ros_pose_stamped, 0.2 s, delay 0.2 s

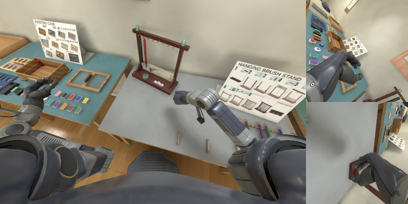R 463 -182 151, 64 -35 -68, 12 92 -37, 22, tips 15 28 125, 24 65 126, 7 65 126, -10 40 66, -21 39 59. L 439 482 320, 89 -46 -3, -46 -89 -1, 22, tips 15 -28 125, 24 -65 125, 6 -65 126, -10 -40 66, -22 -39 60. Base. Head 0 57. Camera 102 0 675, 54 0 -84, 0 -100 0
right_pose: {position: {x: 0.4635, y: -0.1824, z: 0.1506}, orientation: {x: -0.013, y: 0.916, z: -0.198, w: 0.349}}
right_gripper: {position: 0.0216}
right_thumb: {thumb_x: 0.0150, thumb_y: 0.0283, thumb_z: 0.1249}
right_index: {index_x: 0.0242, index_y: 0.0648, index_z: 0.1256}
right_middle: {middle_x: 0.0065, middle_y: 0.0649, middle_z: 0.1258}
right_ring: {ring_x: -0.0099, ring_y: 0.0402, ring_z: 0.0659}
right_little: {little_x: -0.0210, little_y: 0.0395, little_z: 0.0593}
left_pose: {position: {x: 0.4392, y: 0.4817, z: 0.3198}, orientation: {x: 0.698, y: -0.173, z: 0.676, w: 0.162}}
left_gripper: {position: 0.0220}
left_thumb: {thumb_x: 0.0150, thumb_y: -0.0282, thumb_z: 0.1248}
left_index: {index_x: 0.0239, index_y: -0.0649, index_z: 0.1255}
left_middle: {middle_x: 0.0064, middle_y: -0.0655, middle_z: 0.1256}
left_ring: {ring_x: -0.0100, ring_y: -0.0400, ring_z: 0.0662}
left_little: {little_x: -0.0217, little_y: -0.0390, little_z: 0.0597}
base: {forward: 0.0000, left: 0.0000, turn_left: 0.000}
head: {pan: 0.001, tilt: 1.001}

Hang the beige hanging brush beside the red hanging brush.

right_pose: {position: {x: 0.4179, y: -0.2723, z: 0.1298}, orientation: {x: -0.001, y: 0.954, z: -0.152, w: 0.257}}
right_gripper: {position: 0.0217}
right_thumb: {thumb_x: 0.0143, thumb_y: 0.0282, thumb_z: 0.1250}
right_index: {index_x: 0.0242, index_y: 0.0645, index_z: 0.1257}
right_ring: {ring_x: -0.0099, ring_y: 0.0401, ring_z: 0.0658}
right_little: {little_x: -0.0216, little_y: 0.0395, little_z: 0.0588}
left_pose: {position: {x: 0.4392, y: 0.4817, z: 0.3198}, orientation: {x: 0.698, y: -0.173, z: 0.675, w: 0.162}}
left_gripper: {position: 0.0221}
left_thumb: {thumb_x: 0.0149, thumb_y: -0.0283, thumb_z: 0.1248}
left_index: {index_x: 0.0238, index_y: -0.0646, index_z: 0.1254}
left_middle: {middle_x: 0.0063, middle_y: -0.0655, middle_z: 0.1256}
left_ring: {ring_x: -0.0101, ring_y: -0.0400, ring_z: 0.0657}
left_little: {little_x: -0.0213, little_y: -0.0394, little_z: 0.0594}
base: {forward: 0.0001, left: 0.0000, turn_left: 0.000}
